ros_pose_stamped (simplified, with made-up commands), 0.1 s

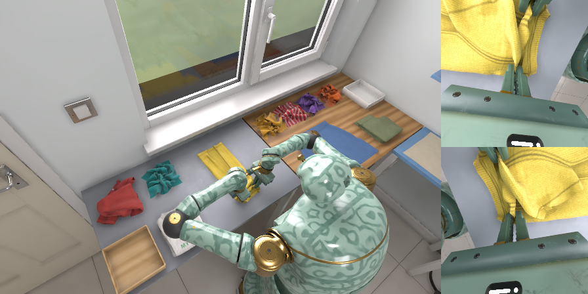R 432 -4 24, -1 21 -98, 100 4 -1, 7. L 428 99 24, 0 -21 -98, -100 -4 1, 4. Base. Camera 90 499 1049, 48 -38 -79, -56 -83 5
right_pose: {position: {x: 0.4322, y: -0.0041, z: 0.0240}, orientation: {x: -0.691, y: -0.716, z: -0.070, w: 0.077}}
right_gripper: {position: 0.0072}
left_pose: {position: {x: 0.4277, y: 0.0994, z: 0.0240}, orientation: {x: 0.718, y: -0.689, z: 0.073, w: 0.074}}
left_gripper: {position: 0.0039}
base: {forward: 0.0000, left: 0.0000, turn_left: 0.000}

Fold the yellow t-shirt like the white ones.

right_pose: {position: {x: 0.4318, y: -0.0042, z: 0.0414}, orientation: {x: -0.690, y: -0.716, z: -0.071, w: 0.077}}
right_gripper: {position: 0.0081}
left_pose: {position: {x: 0.4282, y: 0.0994, z: 0.0414}, orientation: {x: 0.718, y: -0.689, z: 0.073, w: 0.073}}
left_gripper: {position: 0.0022}
base: {forward: -0.0003, left: -0.0001, turn_left: 0.000}
